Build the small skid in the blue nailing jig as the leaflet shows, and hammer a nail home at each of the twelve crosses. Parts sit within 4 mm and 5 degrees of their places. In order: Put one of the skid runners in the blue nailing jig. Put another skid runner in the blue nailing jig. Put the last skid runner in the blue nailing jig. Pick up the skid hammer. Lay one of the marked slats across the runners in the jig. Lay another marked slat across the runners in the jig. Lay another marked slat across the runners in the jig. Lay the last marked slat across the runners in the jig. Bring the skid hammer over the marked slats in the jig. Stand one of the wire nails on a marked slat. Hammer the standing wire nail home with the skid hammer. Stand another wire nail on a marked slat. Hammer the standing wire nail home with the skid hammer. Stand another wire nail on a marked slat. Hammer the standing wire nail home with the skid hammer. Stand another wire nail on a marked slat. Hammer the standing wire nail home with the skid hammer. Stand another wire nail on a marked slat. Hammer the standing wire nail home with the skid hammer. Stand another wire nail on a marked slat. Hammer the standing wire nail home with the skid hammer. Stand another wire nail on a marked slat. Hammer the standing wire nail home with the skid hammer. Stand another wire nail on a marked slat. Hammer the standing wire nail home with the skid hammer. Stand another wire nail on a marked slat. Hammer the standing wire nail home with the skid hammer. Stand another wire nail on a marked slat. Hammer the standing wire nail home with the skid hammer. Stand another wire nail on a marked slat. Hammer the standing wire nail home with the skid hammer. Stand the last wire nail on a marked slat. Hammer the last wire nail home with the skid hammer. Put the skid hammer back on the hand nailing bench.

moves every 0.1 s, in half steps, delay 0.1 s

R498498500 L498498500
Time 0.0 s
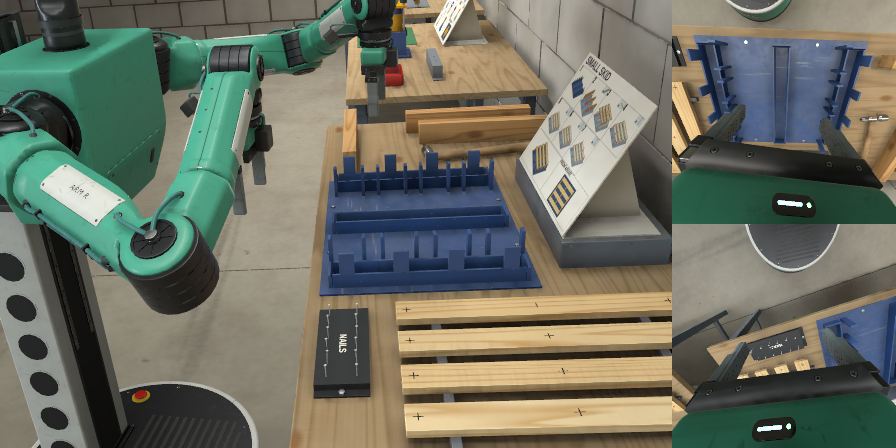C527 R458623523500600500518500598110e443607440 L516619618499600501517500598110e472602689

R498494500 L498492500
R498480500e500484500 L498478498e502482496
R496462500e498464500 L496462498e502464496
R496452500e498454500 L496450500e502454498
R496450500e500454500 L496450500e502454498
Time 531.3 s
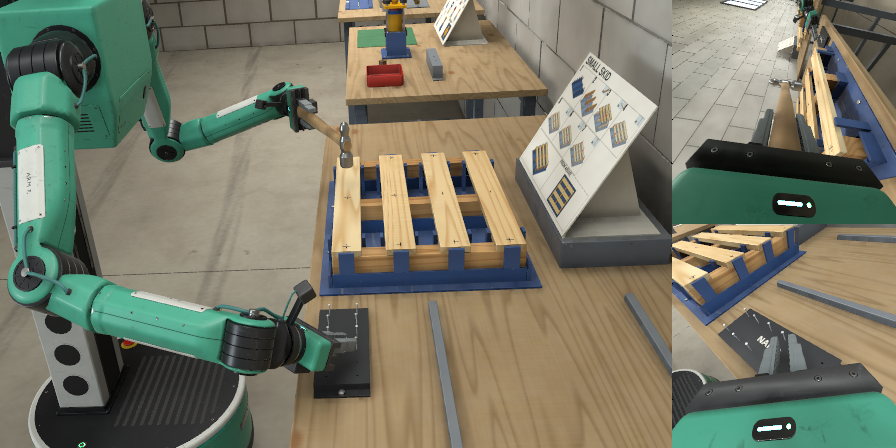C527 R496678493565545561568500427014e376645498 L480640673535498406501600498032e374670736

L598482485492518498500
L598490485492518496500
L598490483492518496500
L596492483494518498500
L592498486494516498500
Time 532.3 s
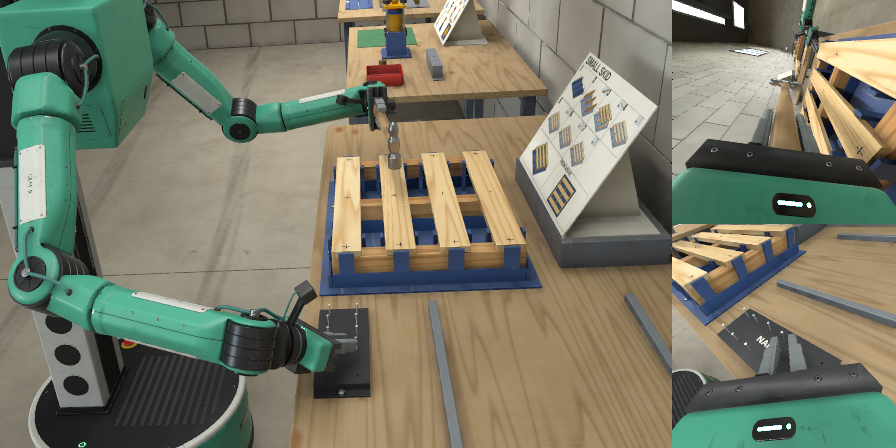C527 R497678493565546561568500427014e375645498 L521642666506495400501600495032e425655725

hold
hold
hold
L498492504
L498490504
hold
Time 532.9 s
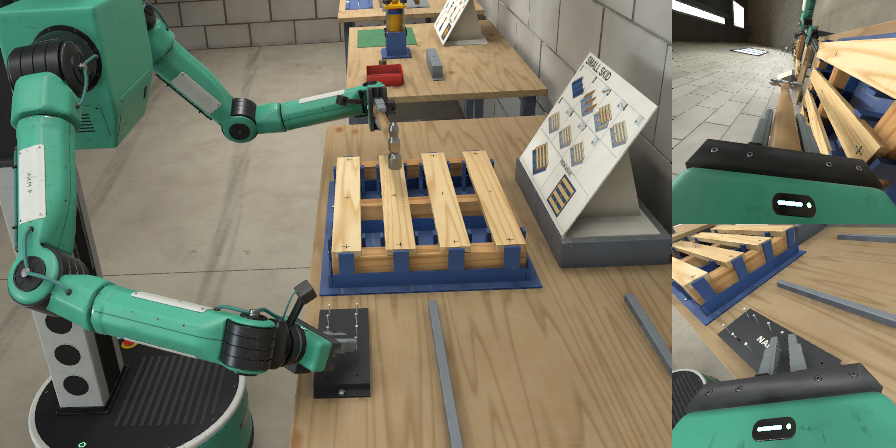C527 R496678493565546561568500427014e376645498 L521641666506495400501600495032e425655725

hold
hold
L494464504496502500500
L492436504
L492424504496500500500
L492460502504500502500
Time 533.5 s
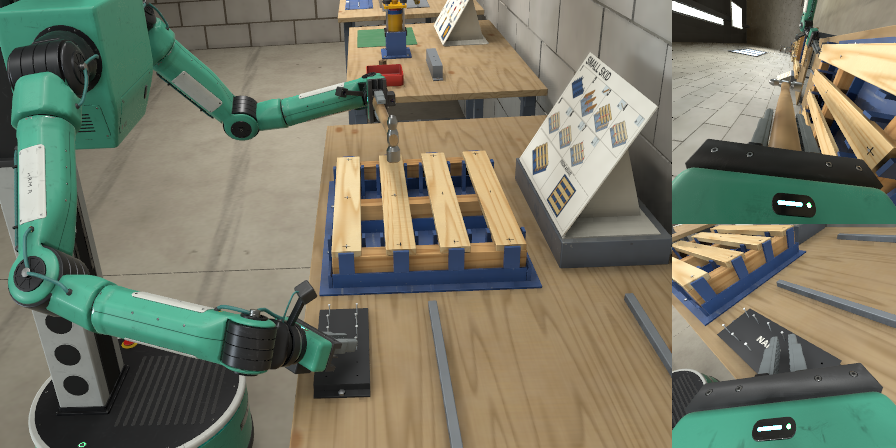C527 R497678493565546561568500427014e376645498 L521635667505496400500600496032e426654726

L500610492546500503500
L506728486572500504500
L500552500512500502500
L492350512458500501500
L496464504504498500500
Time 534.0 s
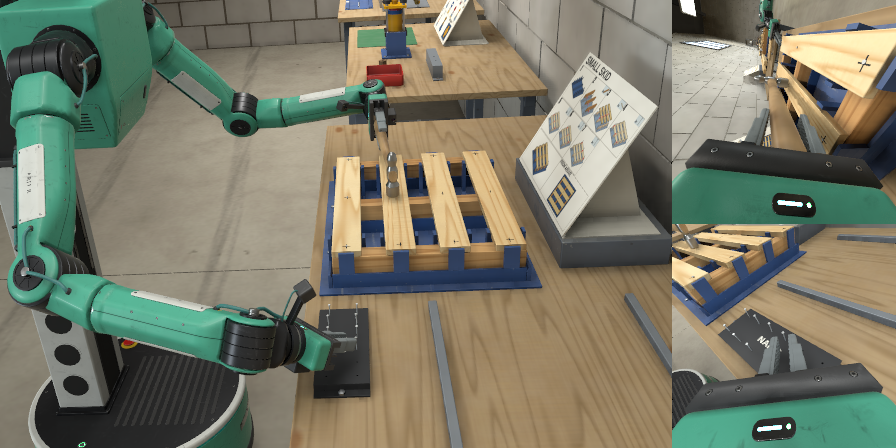C527 R496678493565546561568500427014e376645498 L521650665505516401498599516034e426653728

L502656492558500500500
L498552502516500502500e502492516
L494348516454500499500e510492500
L498468506498500500500e506490508
L502656492556500500500e506490512
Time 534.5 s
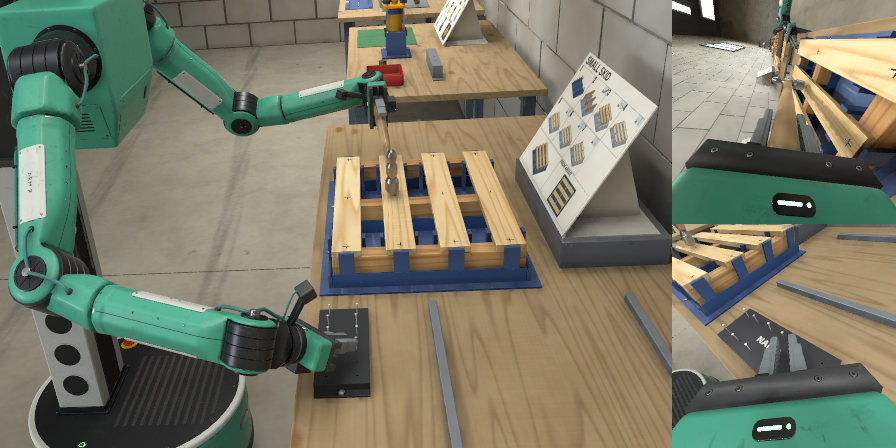C527 R497678493565546561568500427014e376645498 L521639666506507400498600507033e426652729

L498552500516500504500e502500504
L492322518446500499500e510502484
L491314520456500497500e512496486
L492412510
hold
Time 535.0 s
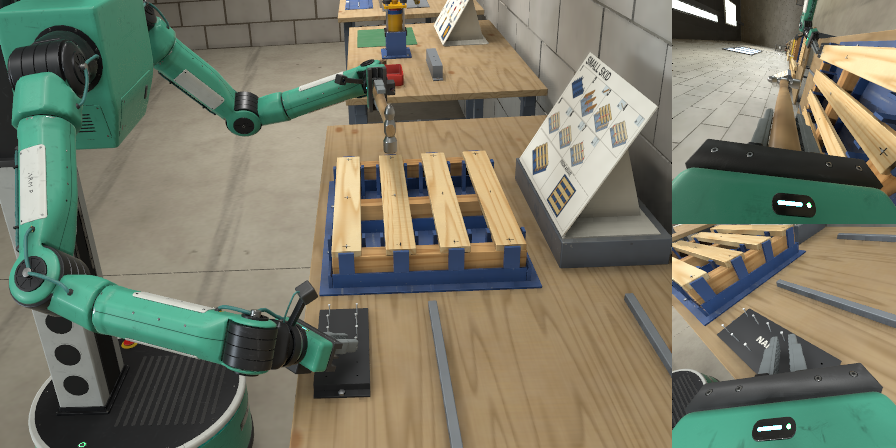C527 R497678493565546561568500427014e376645498 L521627667505499400500600499032e428651729

L500496502496500500500
L498496502492500500500
hold
L498494504490500498500
L502494508
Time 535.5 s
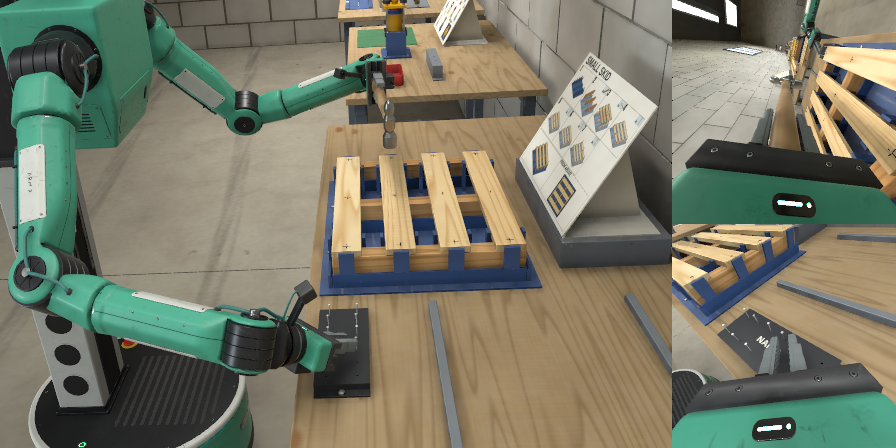C527 R497678493565546561568500427014e376645498 L520626667505500400499600500032e428651729

L508578502518500500500
L508728488566498502500
L502670492548498503500
L494406508466500499500
L494372510466500499500
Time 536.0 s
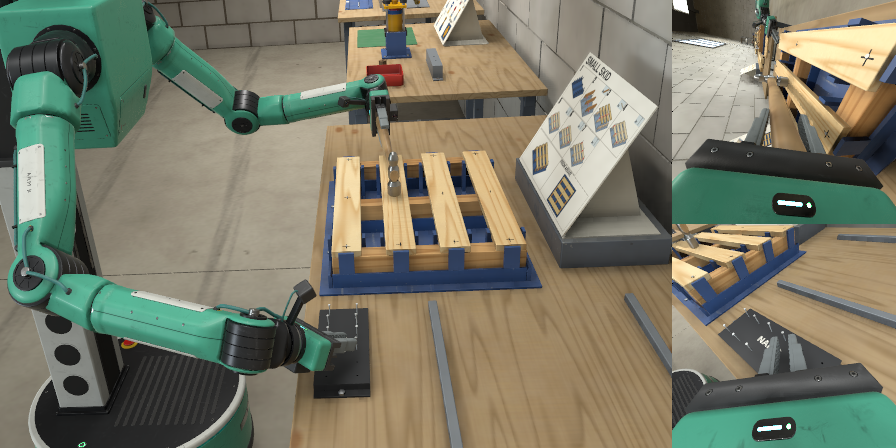C527 R496678493565546561568500427014e376645498 L522654666506523403499597523043e427651729

L498590498538500499500e507486522
L498634496544500501500e501490522
L496404512470500501500e508498496
L496372510466500501500e510498494
L498590498538500499500e504492512
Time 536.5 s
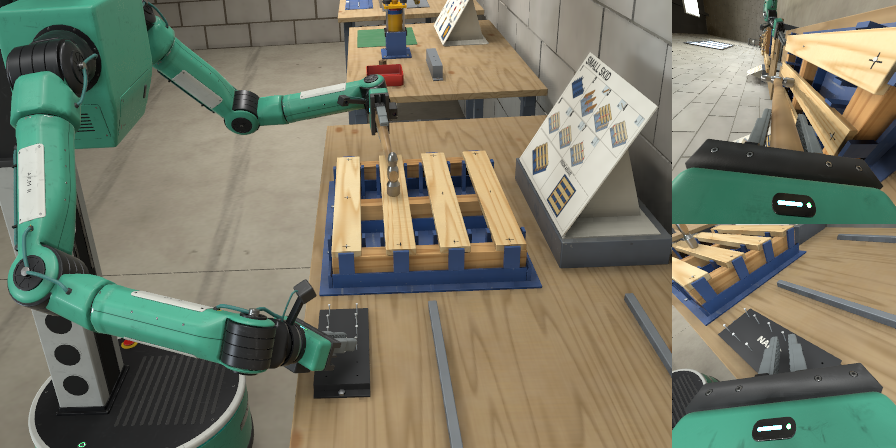C527 R497678493565546561568500427014e376645498 L522644666506512401499599512035e427651729

L496634496544500501500e498496510
L494404512470500499500e508500490
L494288518438500500500e516496482
L492358516462502499500e516492490
L492454506e508496492
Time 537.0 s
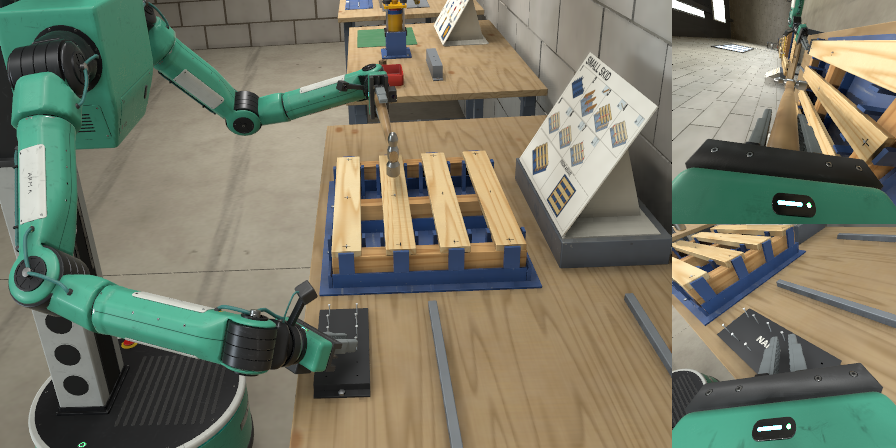C527 R497678493565546561568501427014e376645498 L522631668506502400499600502032e428651729

Le504500494
hold
L498494502
hold
L496494498492500498500
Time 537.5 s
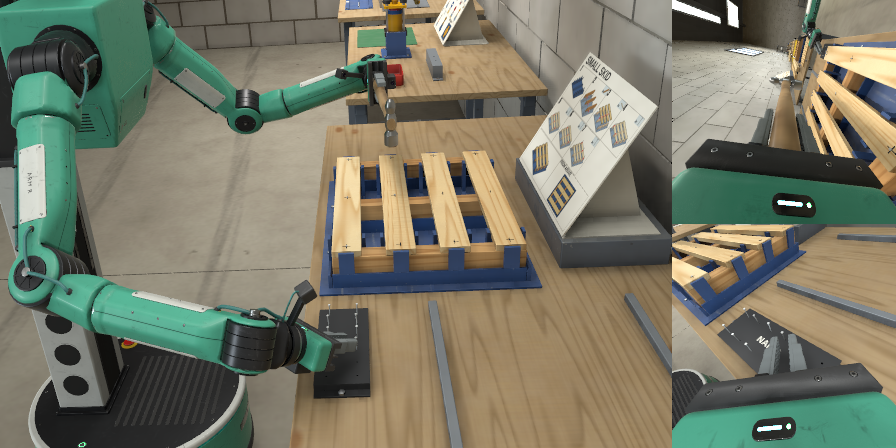C527 R497678493565546561568500427014e376645498 L521626668505499400499600499032e429650729

L496520492500500498500
L498650482542498501500
L500740484572498502500
L498554502512500502500
L496350514456500501500
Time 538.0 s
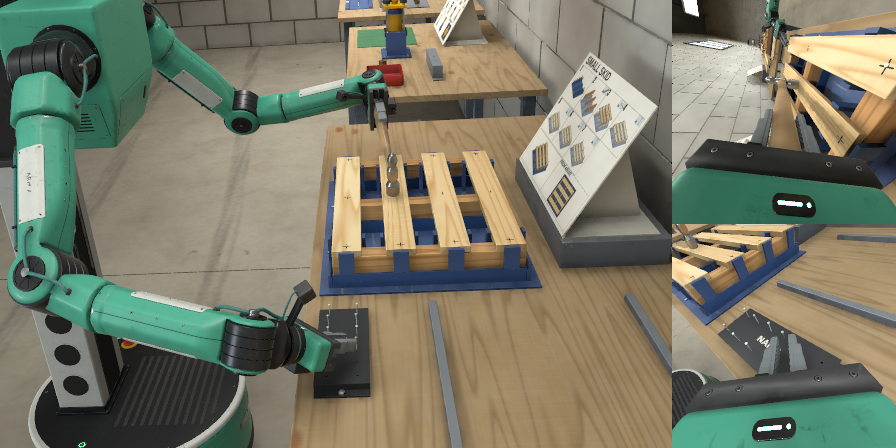C527 R496678493565546561568500427014e376644498 L521652665506522403500597523040e427652730

L498464504504500500500
L496654492558500500500
L496550504516500502500
L496346516454500499500e512494496
L498468504498500500500e508488514
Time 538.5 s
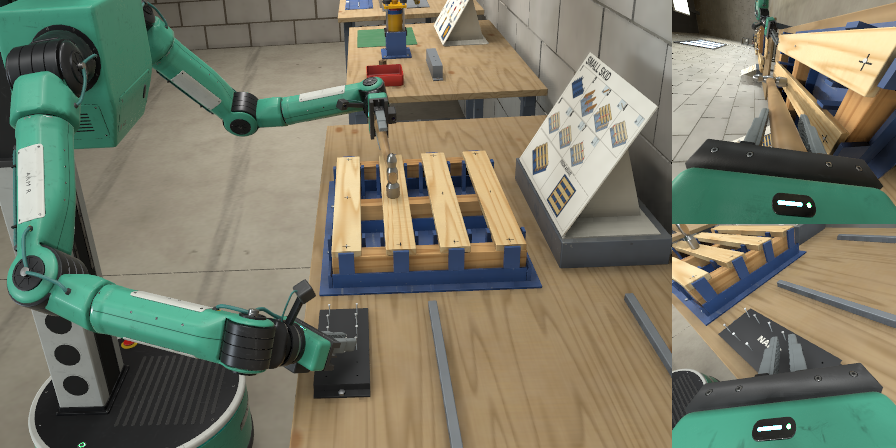C527 R496678493565546561568500427014e376645498 L521650665505518402500598518035e426652728

L496656492556500500500e502492518
L494552502514500504500e500500504
L496320518444500500500e514498482
L496312518450500497500e518494484
L494410510478500497500e514494490
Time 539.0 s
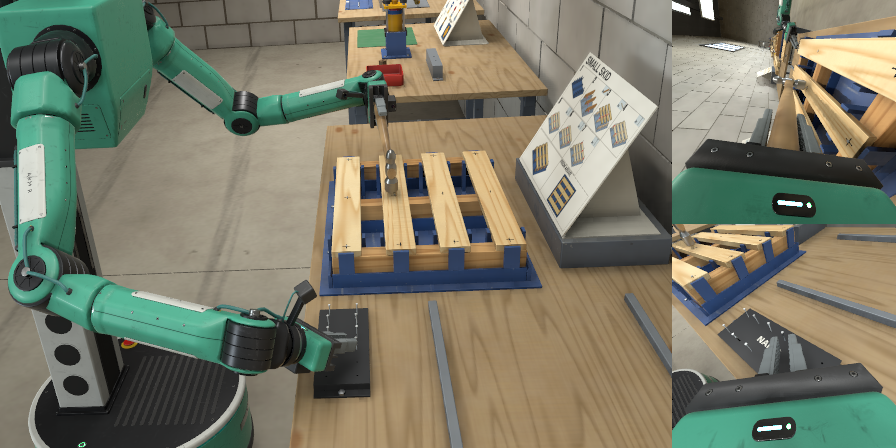C527 R497678493565546561568500427014e376645498 L521637666506506400499600506036e427652729

L496492504494500502500e504500494
Le506498496
Le504500494
L496494502
hold
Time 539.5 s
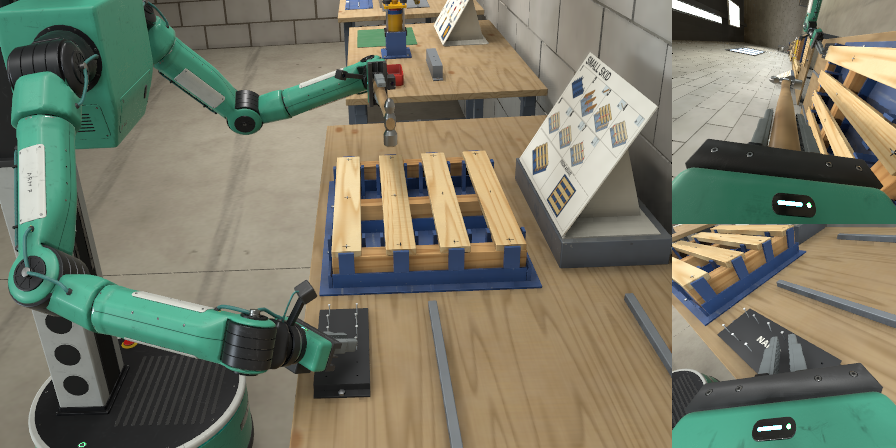C527 R497678493565546561568500427014e376645498 L521626667505499400499600499032e428651729

hold
L502494504
L504520502502500500500
L506650490542500501500
L504742486570500502500
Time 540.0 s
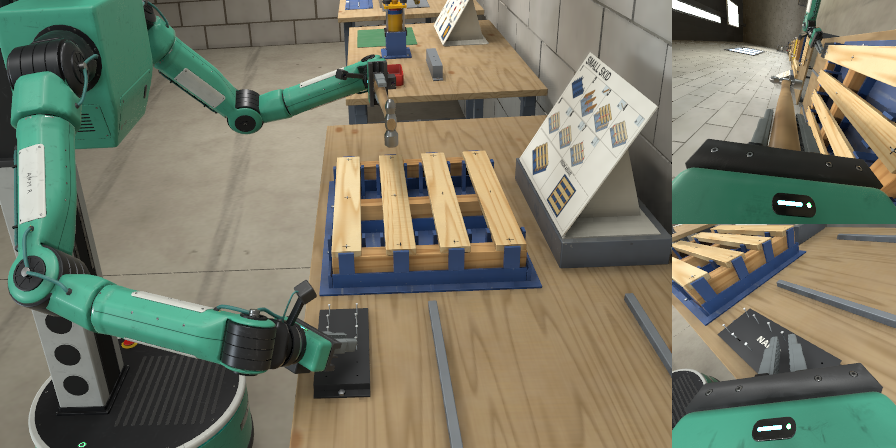C527 R496678493565546561568500427014e376644498 L522628667506501400500600501032e429650729

L498550500512500500500
L492348514456500501500
L496468504504500500500
L498656492558500500500
L496554502516500502500
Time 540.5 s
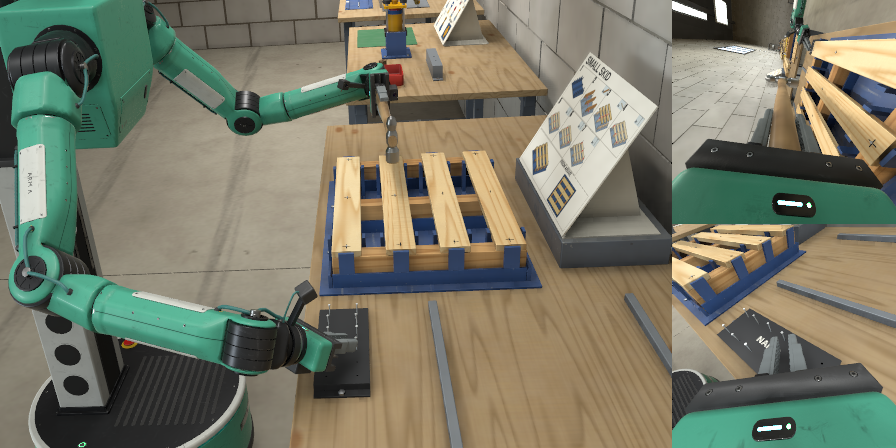C527 R496678493565545561568500427014e376644498 L522639666505511401500599511032e428651728

L494348516454500499500
L496468506500500500500
L498656490556500500500e503488526
L496552500514500504500e500496516
L495322520444500500500e510498488
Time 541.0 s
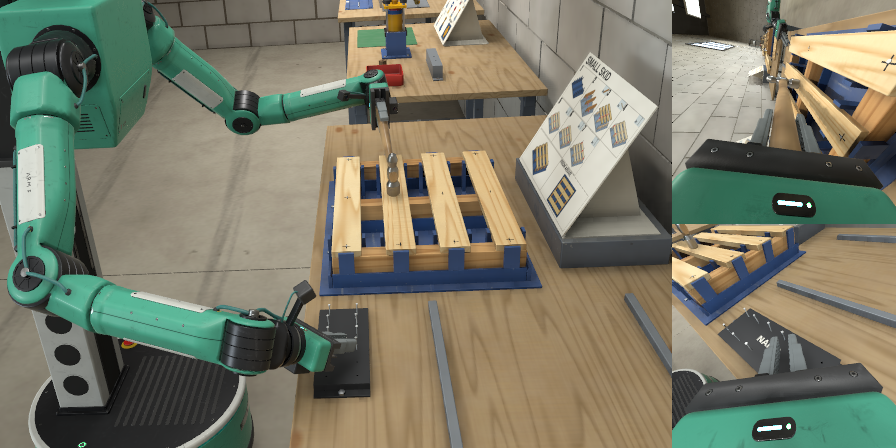C527 R496678493565545561568500427014e376645498 L522652665505524403500597524042e428651730

L493312520450500497500e514494486
L492410512e512494492
L494492504496500502500e504500496
L498496504496500500500e504498496
L498496502e504500494
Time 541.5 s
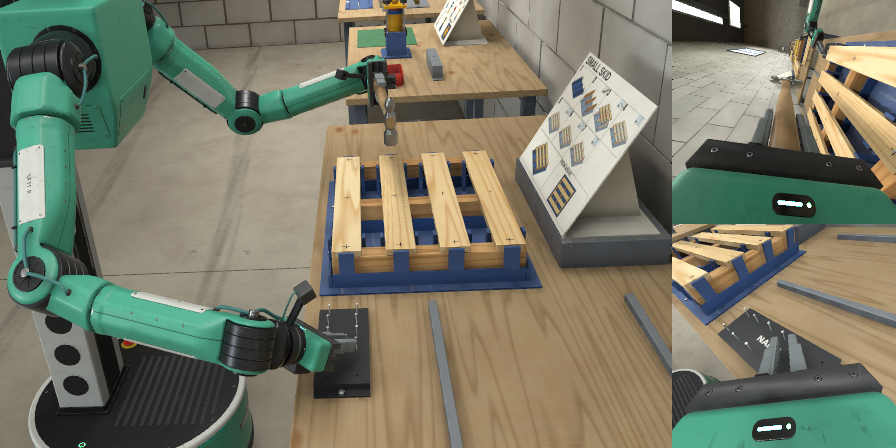C527 R496678493565546561568500427014e376645498 L521626667505498400499600498032e429651729

Le504502492
hold
hold
R504500508
R510506514
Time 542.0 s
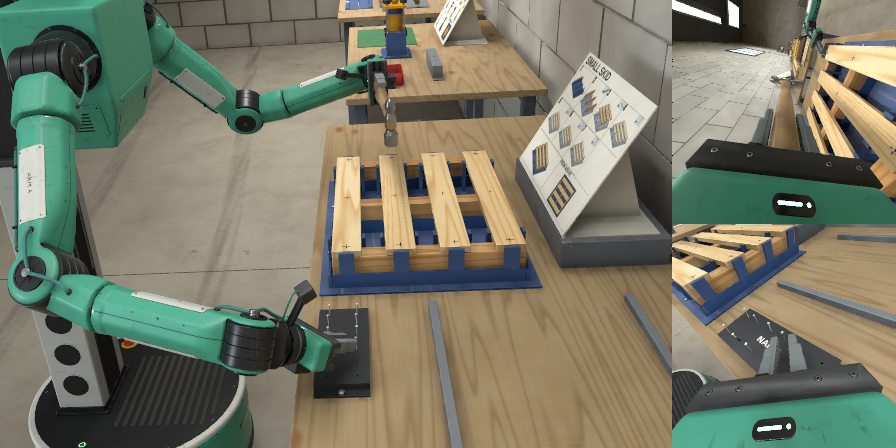C527 R497678493565546561568500427014e376645498 L522626667505499400500600499032e429650729

R512508518
R510508516498500498500
R506506508
R500504502
R498502502
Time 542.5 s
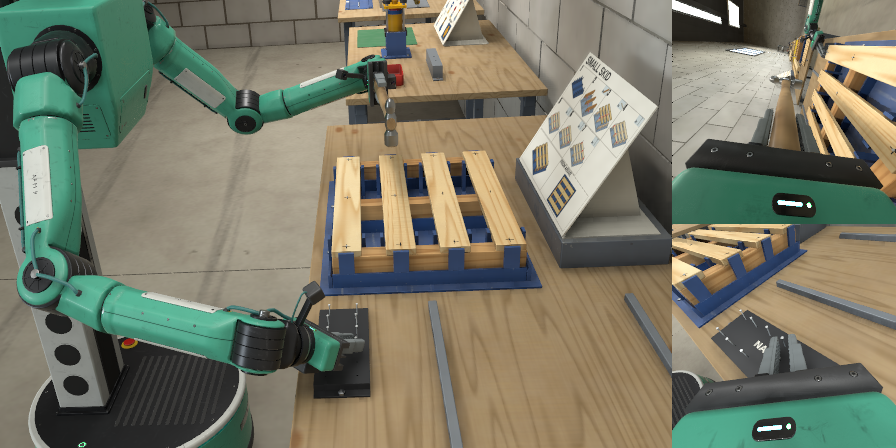C527 R500680496565545561568499427014e378646500 L522626668505499400500600499032e429650729

R496502502
hold
R498498502
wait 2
R498496502500500500497
R498496502500500500496
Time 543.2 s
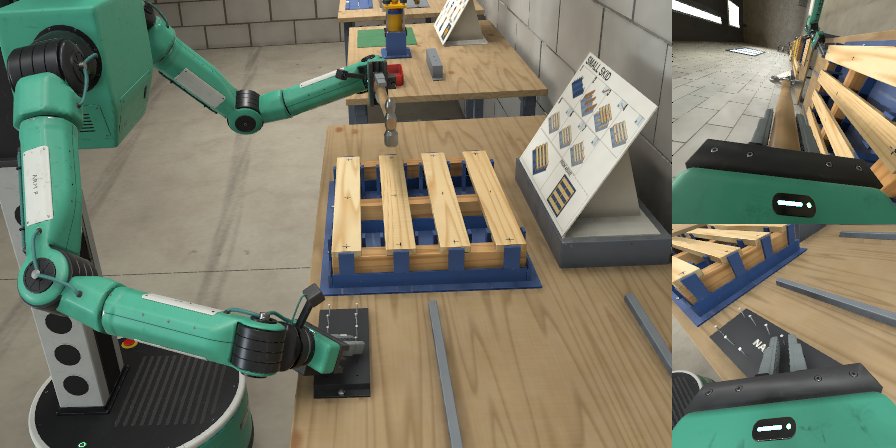C527 R500681496565545561568499427014e378646500 L522626667505499400500600499032e429651729

hold
R498498502500500500497
hold
R498498502500500500497
hold
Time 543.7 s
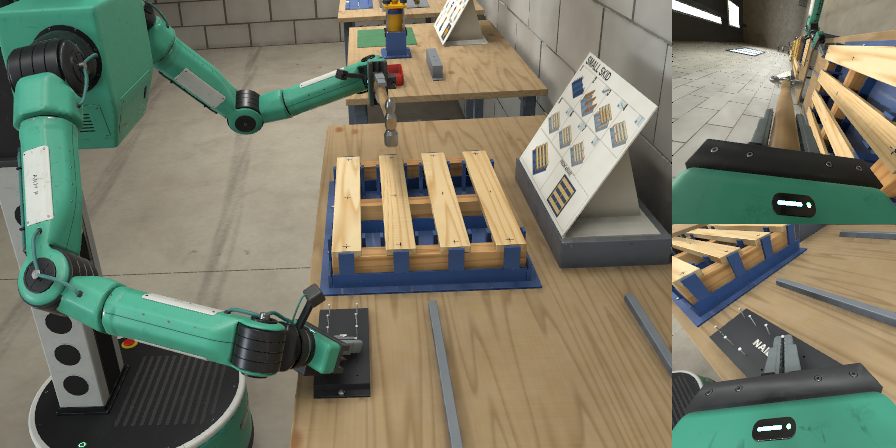C527 R500681496565545561568500427003e378646500 L522626667505499400500600499032e429650729

hold
hold
hold
R498496502500500500508
hold
hold
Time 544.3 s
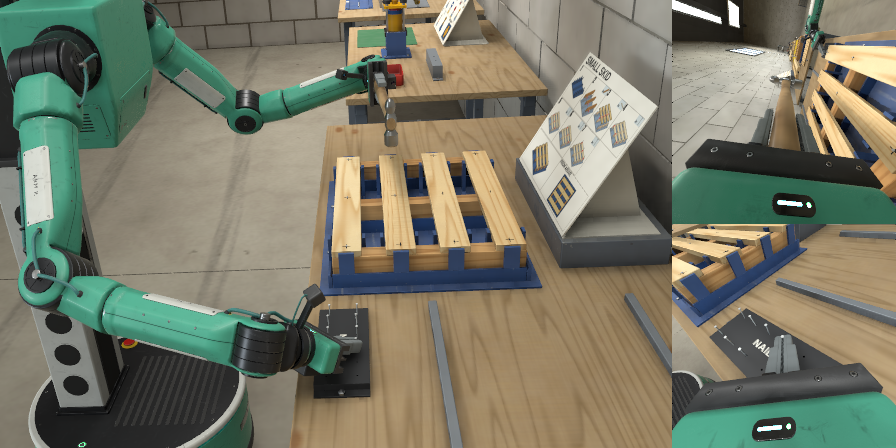C527 R500682496565545561568500427001e378646500 L522626667505499400500600499032e429650729

hold
R496496500500500500508
hold
hold
R498492502
R498484502
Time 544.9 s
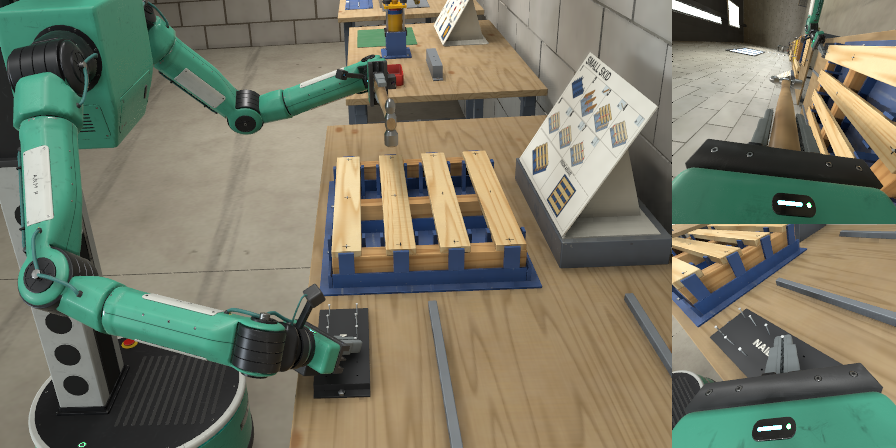C527 R500681496565545561568500427002e378646500 L522626668505499400500600499032e429651729

R498478502
R498472502
R498456502
R500438504 L498496498
R504420516 L501498476492502500500
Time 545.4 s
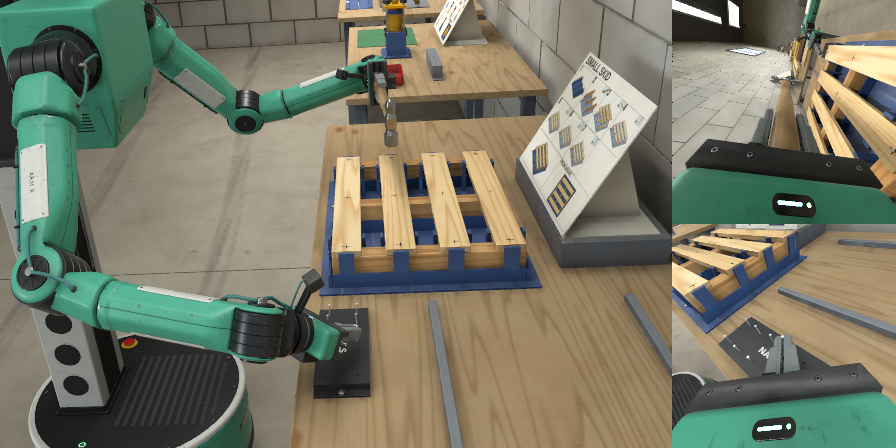C527 R500673496565546561568500427002e377644498 L522626667505499400500600499032e429651729

R511410534 L509500448490506500500
R520422557500496498500e516490494 L514504422488510500500
R528444577500490498500 L517508403488512498500
R535470593500488500500 L517510395488512500500
R535490601502486500500 L517508395488510500500
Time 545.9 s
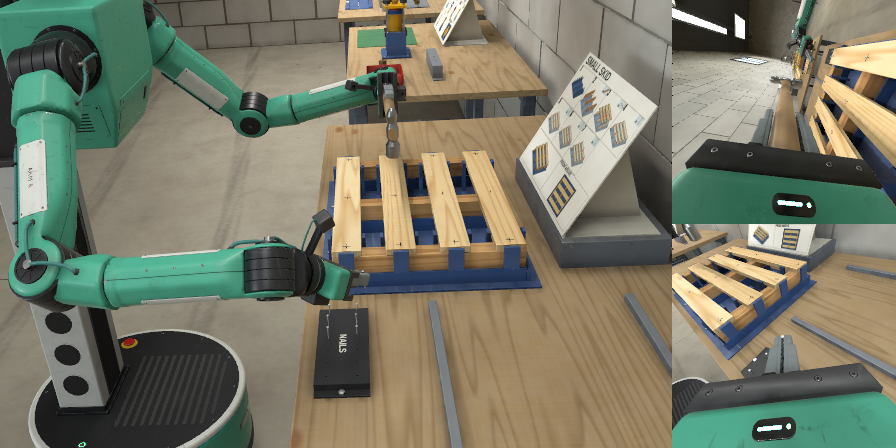C527 R505655510562546563572499430002e379640495 L525629648498494400500600494032e435649718

R535498603502484500500 L517508397488510500500
R535500603500484498500 L515508398488512500500
R535500601498486498500 L515508400486512500500
R535502601500486500500e561520542 L517506403488510500500
R533504597500486500500e561518546 L512504418490508500500
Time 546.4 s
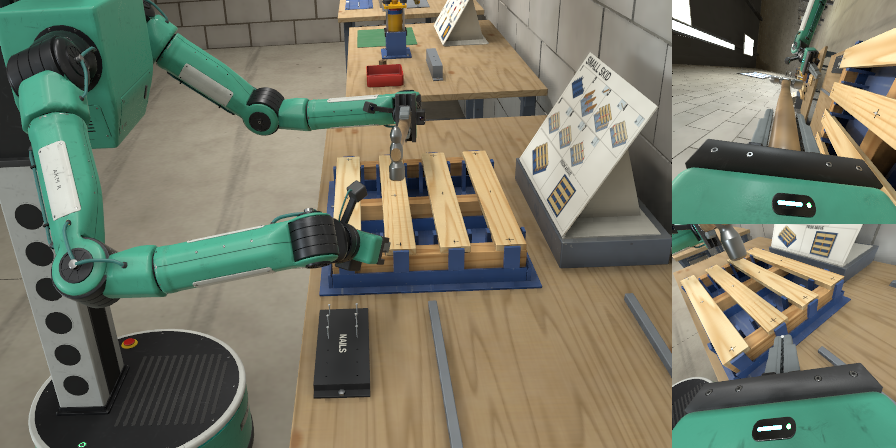C527 R516656537553546572581499441002e392643501 L531633620487488402498599488032e446641696

R530508591500488500500e555514545 L506504442492506500500
R524512573500492500500 L501512470498504500500
R517516554 L496518490504502500500
R509508528 L494522500506498498500
R500502510 L494518502502500498500
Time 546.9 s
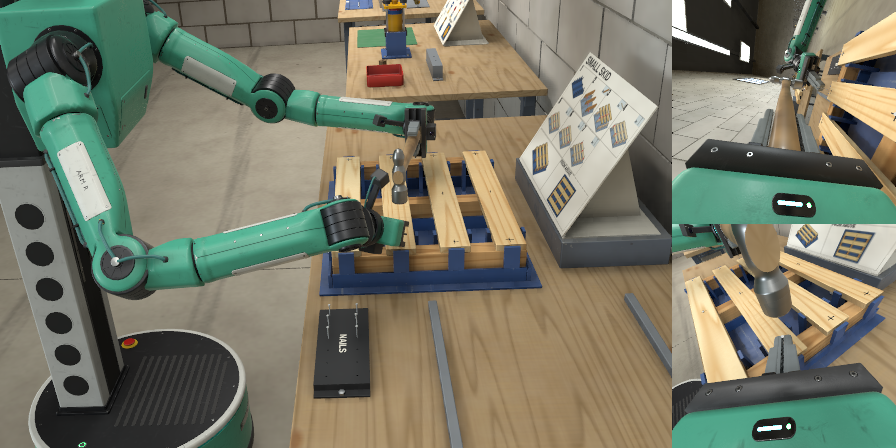C527 R523660557547545576585500447002e404647511 L533638608483492402499600492032e453629685

L494508502498500500500
hold
hold
hold
L494492504494500502500
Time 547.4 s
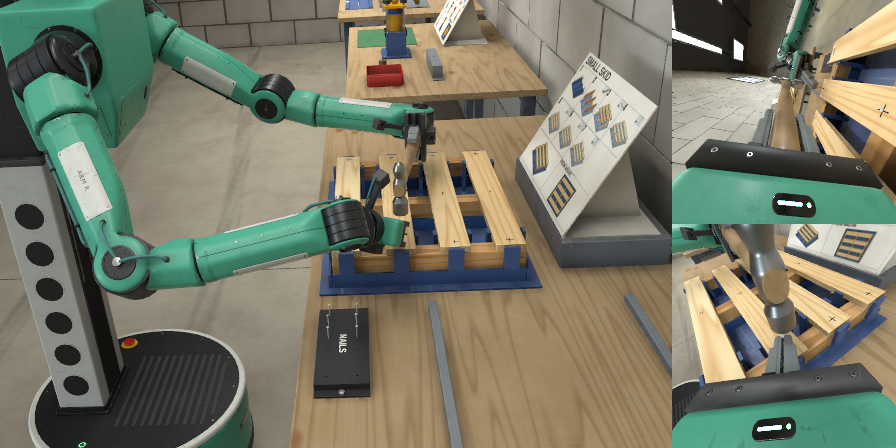C527 R523660557547546576585500447002e404648512 L533641608483495402500600495032e453629685

hold
R498498500498500500500 L494476506488500502500
R498500500494500502500 L494450514480500505500
R498502500494500502500 L497424520472500507500
R498506500494500502500 L497408524466500507500
R498512500496500502500 L497406524466500507500
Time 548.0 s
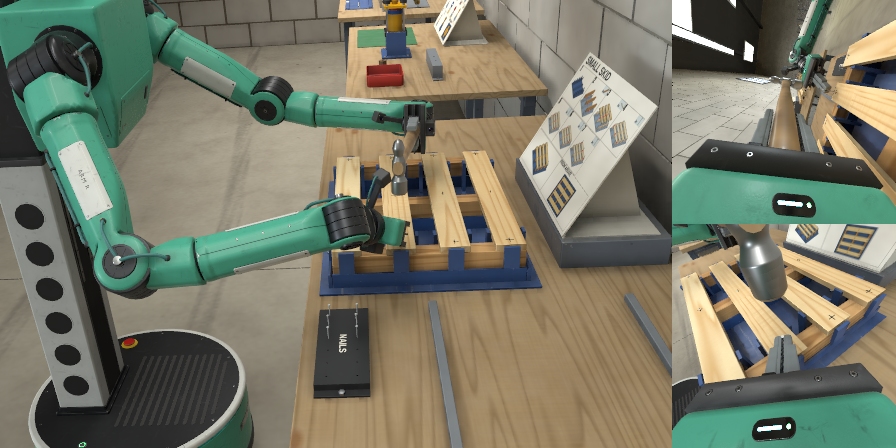C527 R523660556546548574585500447002e404647511 L533633610483485403497599485032e452631686

R498514502 L497418520472500507500
R498516502 L496444514480500505500
R498518504 L498472508
R498514502
hold
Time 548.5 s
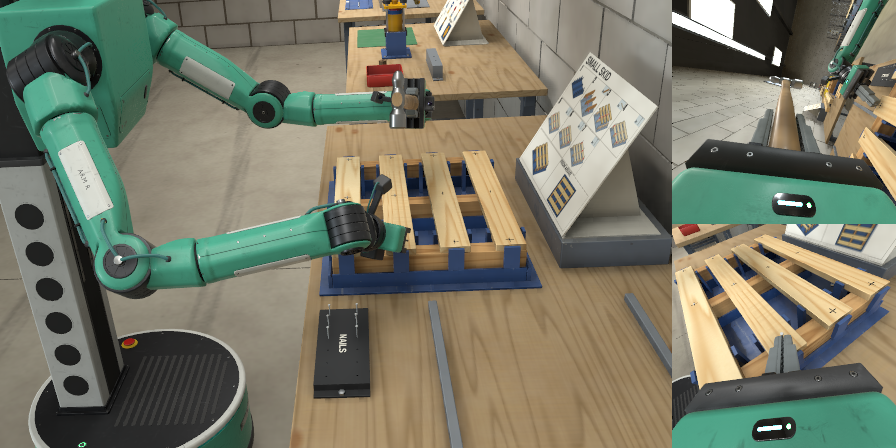C527 R523664556546550574585500447002e405647512 L533616614484467407493594468032e451632685

hold
R498498502
L496494502
R498496502
hold
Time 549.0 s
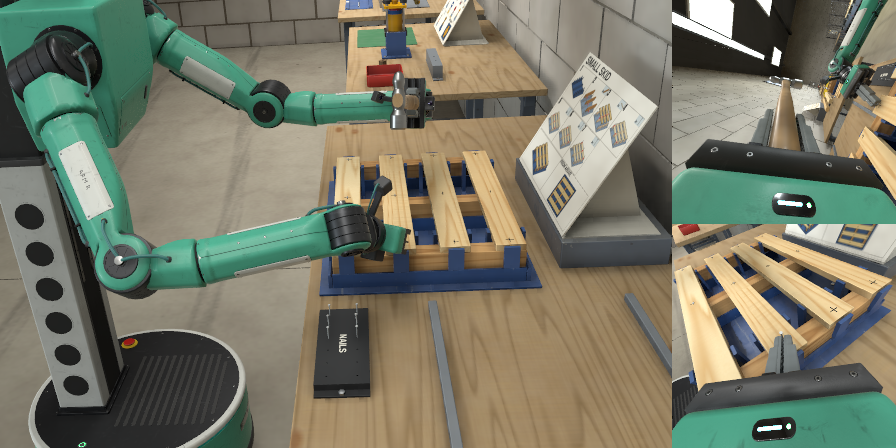C527 R523665556546550574585500447002e405647512 L534616614484468407493595468032e451632685

hold
hold
hold
L494494502
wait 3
R498494500498500500500
R496492500
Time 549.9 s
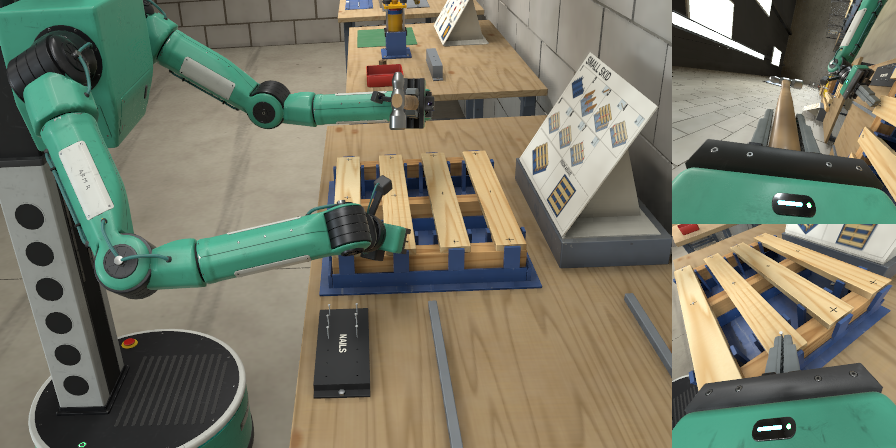C527 R523665556546550573585500447002e405647512 L533616614484468407493595468032e450633685

R496496502498500502500
R498502502
R498502502
hold
hold
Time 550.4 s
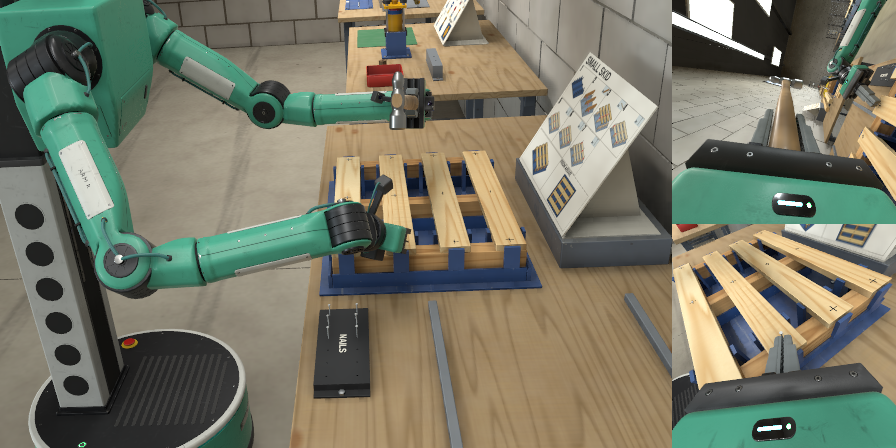C527 R523665556545551573585500447002e405647511 L533616614484468407493595468032e450633685

R498496502
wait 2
L490488490
L485508476500500500500
L483640466540502491500e506488510
L487738478570502486500e514478518
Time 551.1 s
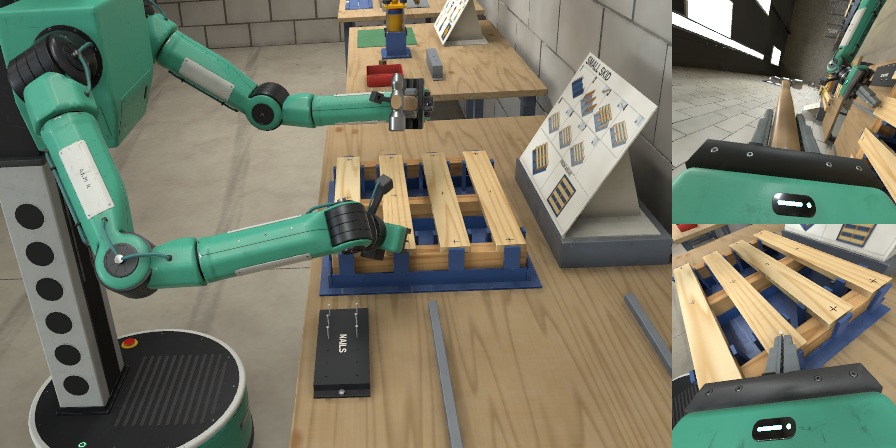C527 R523665556545551573585500447002e405647511 L532617611484469406494595470032e450634684

L500558518514500498500e506490514
L509302546434500512500e498496494
L501292540430500512500e498496484
L495418520e500496482
Le502496488
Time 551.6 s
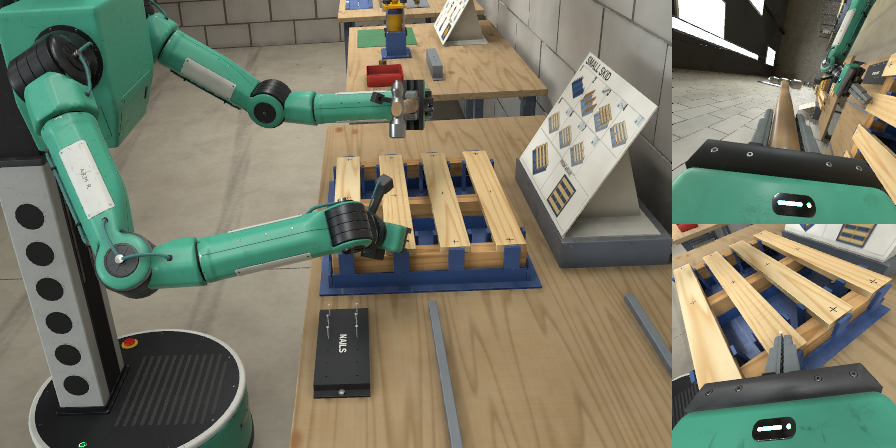C527 R523664556545551573585500447002e405647511 L533615614484469406494595469032e450633687

R500500502 L500496504492500502500
hold
L494494502
hold
R500498502
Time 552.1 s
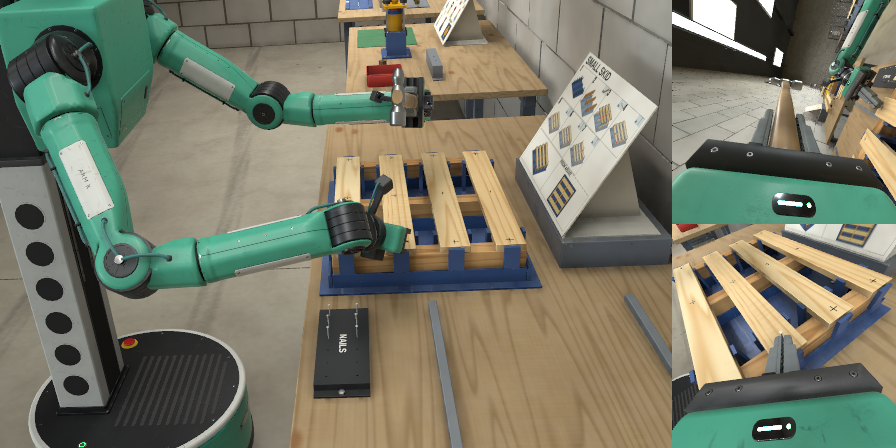C527 R523665556545551573585500447002e405647511 L533615614484466407493594467032e450633686

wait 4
R498496502
hold
hold
L490490490494500500500
L485512478502500498500
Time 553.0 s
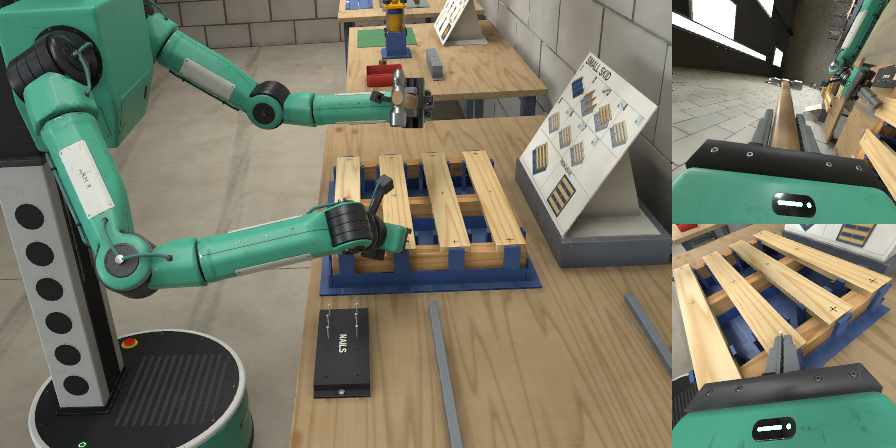C527 R524665556545551573585500447002e405647511 L533615614484466407493594467032e450633686

L485644468542500491500
L489740476570500486500
L498554512512500498500
L505298542434500512500e498502496
L501290540430500512500e500500492
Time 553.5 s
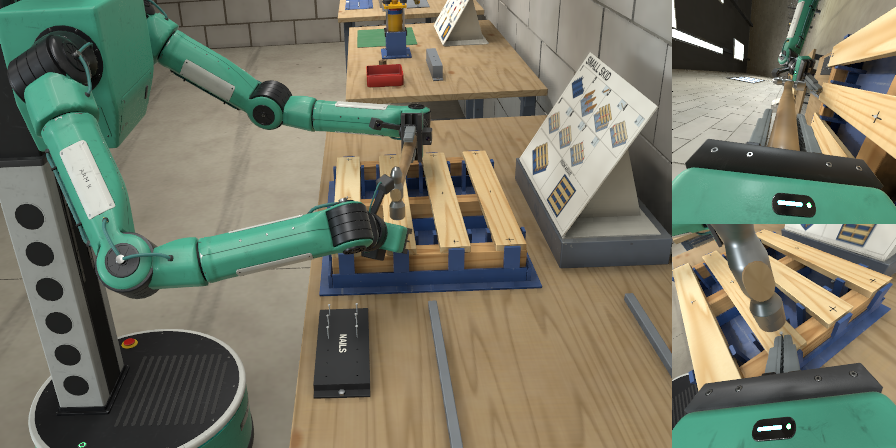C527 R524665556545551573585500447002e405647511 L532634610483488402498599488034e450633686

L495416522e502494486
Le502494488
L498496502492500502500
hold
hold
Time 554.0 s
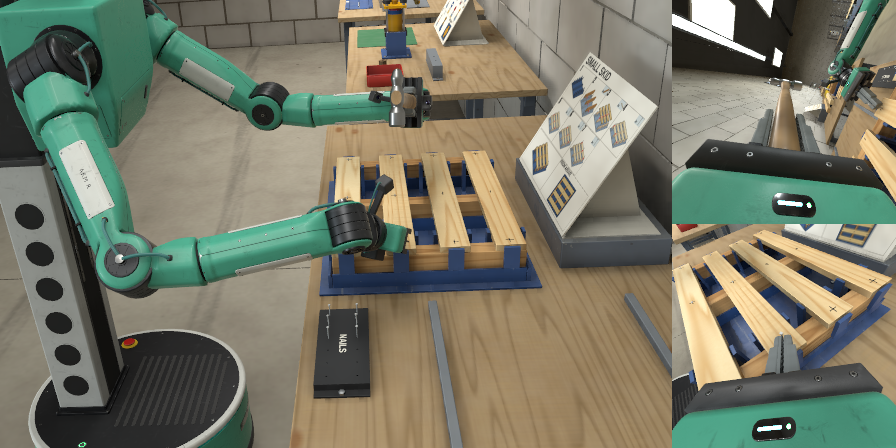C527 R523665556545551573585500447002e405647511 L532615614484467407494594467032e450634686

L494502500496500500500
L492534492506500498500
L489660470546500491500
L487742462572500486500
L494554496514500498500
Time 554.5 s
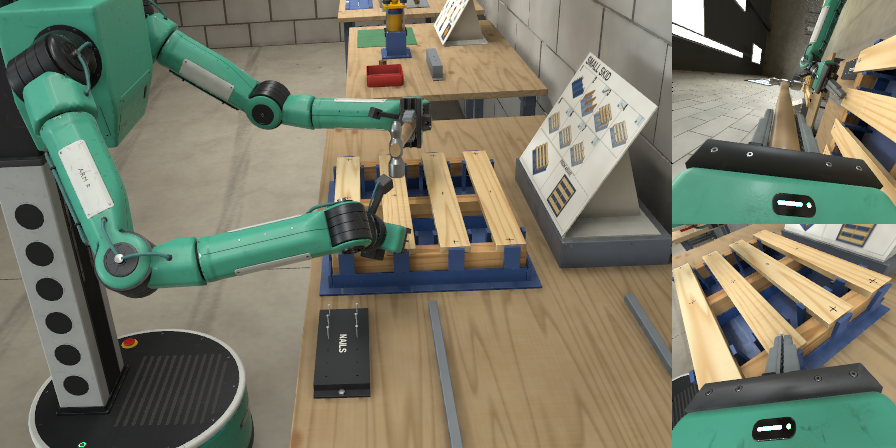C527 R523665556545551573585500447002e405647511 L531639609483491402498600491032e450633687

L503296534434500512500
L501294538434500510500
L495416522466500505500e502498496
Le504496504
hold
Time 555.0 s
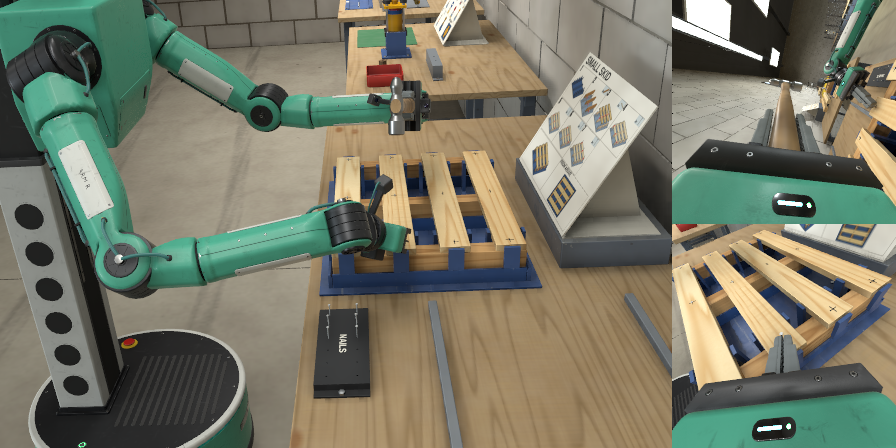C527 R523665556545551573585500447002e405647512 L531617613484469406495595469032e449635686

hold
L490494500
L488518494502500500500
L489648472542500493500
L491738462570500486500
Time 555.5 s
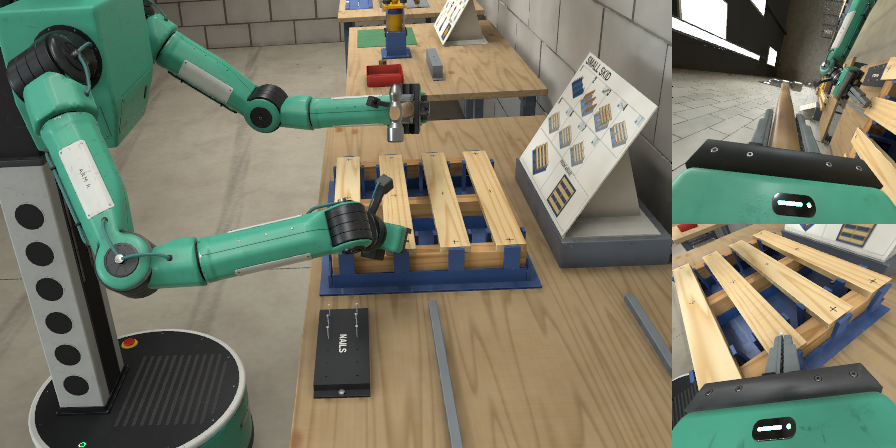C527 R523665556545551573585500447002e405647511 L530623611484475405496597475032e448636687

L494554496514500498500
L499298536434500510500
L497296540434500510500
L495418520
L498492504
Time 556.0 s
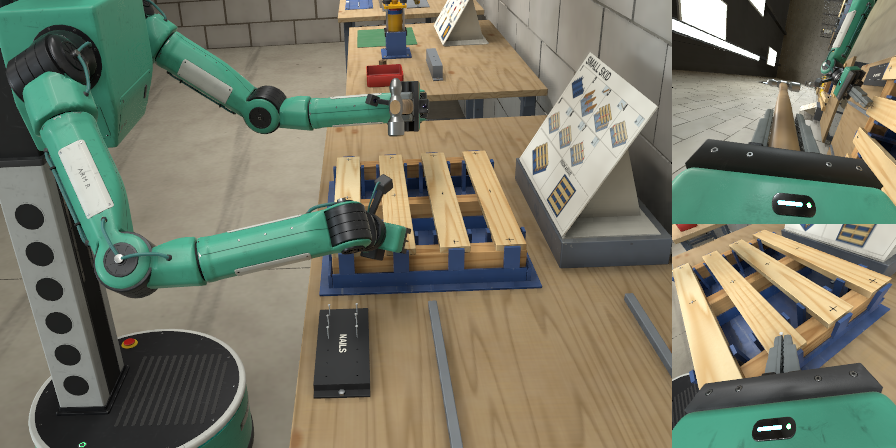C527 R523665556546551573585500447002e405647511 L530618613484470406495595470032e448636685

hold
R496496504500500500514
R496498504498500500512 L494494500
R498498502 L494498498496500500500
L494502496
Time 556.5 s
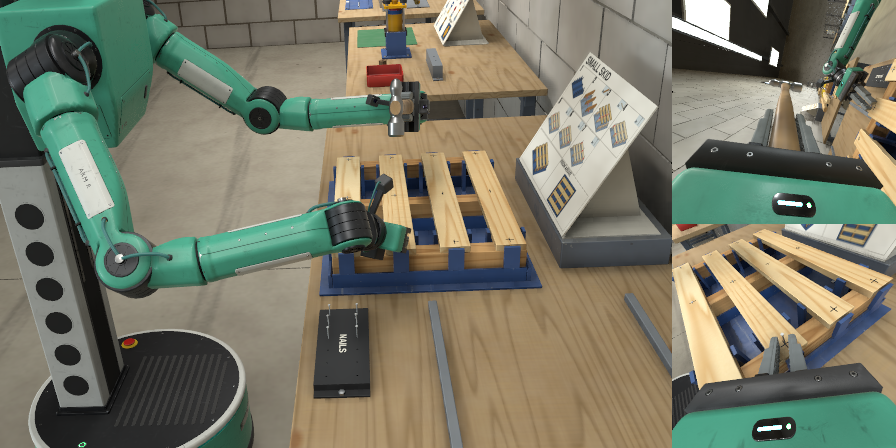C527 R523665556545552573585500447014e405646511 L530618613484469406495595470032e448636685

L494502496498500500500e506494506
R488488488 L494502494498500500500e506494506
R475476467 L494500498498500500500e504494498
R453472449502498500500 L492500496498500500500e502496492
R430476438502496500500 L492500496498500500500e502496492
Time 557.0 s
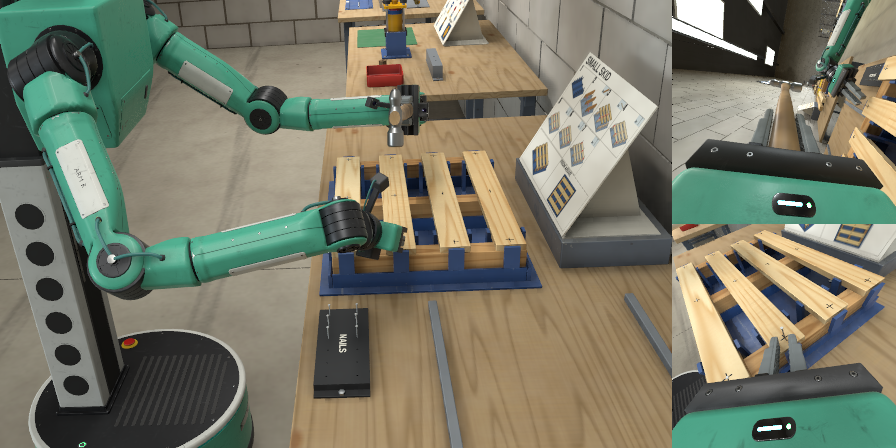C527 R520662551545552573585500447014e403645509 L530620611483473405495596473032e448636686

R412484438502494498500 L494502496498500500500e504494492
R402492445502492498500e421492462 L494502496498500500500e504494492
R399500451502490500500e419492468 L498596492526500495500e508490504
R397502451502490500500e419488470 L502742492572500488500e520472507
R399502451502490500500 L502652502544500493500e510480504
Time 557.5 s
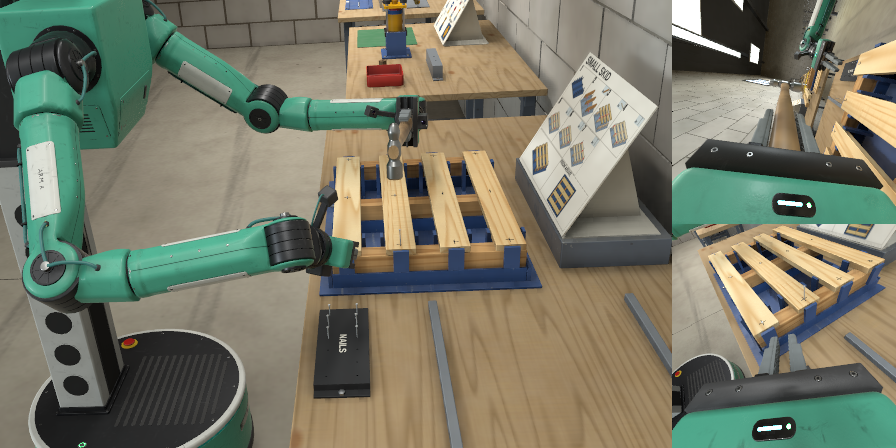C527 R496660535541550576588500453014e382642497 L529637608483492402499600492032e448636687

R399502451504490500500 L498376508456500507500
R399502451504490500500 L496384504470500507500
R397500451502490498500 L498594502528500491500
R401502453502490500500 L498648504536500495500
R405504453504490500500e432488500 L498400506464500507500
